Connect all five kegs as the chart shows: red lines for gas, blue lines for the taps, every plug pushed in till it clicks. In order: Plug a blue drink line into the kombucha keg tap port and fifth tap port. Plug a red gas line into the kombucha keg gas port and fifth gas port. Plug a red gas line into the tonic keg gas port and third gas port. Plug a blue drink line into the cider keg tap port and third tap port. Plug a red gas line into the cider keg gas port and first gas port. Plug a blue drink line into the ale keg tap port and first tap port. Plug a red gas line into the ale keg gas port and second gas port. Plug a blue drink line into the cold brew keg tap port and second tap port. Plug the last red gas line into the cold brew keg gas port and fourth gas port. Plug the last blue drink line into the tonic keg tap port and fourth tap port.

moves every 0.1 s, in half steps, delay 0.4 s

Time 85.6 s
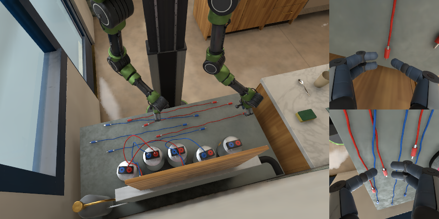C563 R476795384487597478525481405026t500478629i512521630m488521630e431698431 L638799397522597487474519595026t500522629i512479631m488479630e565701426

R504498406
R495494446
R494494477497502499500
hold
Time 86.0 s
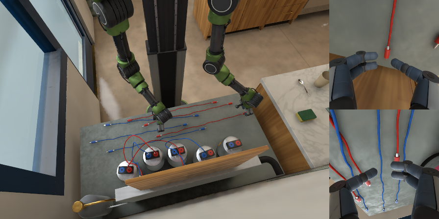C563 R483800363487597478525482405026t500478629i512521630m488521630e447701417 L638800397522597487474519595026t500522629i512479631m488479630e565701426

hold
hold
hold
hold
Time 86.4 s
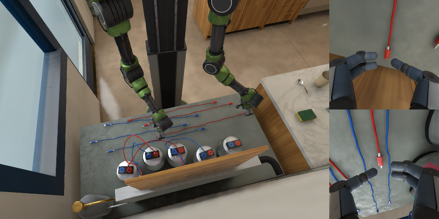C563 R482799356488597477525481405026t500478629i512521630m488521630e450701414 L638799397522597487474519595026t500522629i512479631m488479630e565701426

hold
R500520507498498501500t500501500i500499500m500499500 L501512502506500501500
R501540512497498499500t500504498i500497499m500497499 L505526504511500502500
R502554511t500501500i500499500m500499500 L507534503515502504500
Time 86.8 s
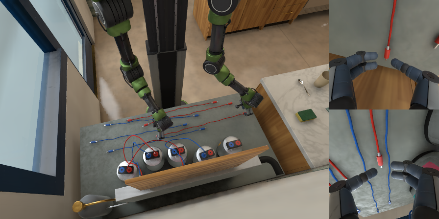C563 R482799355487597477525481405026t500478629i512521630m488521630e450701414 L638800397522597487474519595026t500522629i512479631m488479630e565701426

R502554506t500504498i500497499m500496499 L507536503515502504500
R500544507504500502500t500501500i500499500m500499500 L506532501511500502500
R497532509509500503500t500503499i500497499m500497499 L501530502508500502500
R496518512514500503500t500498502i500501501m500501501 L499524503
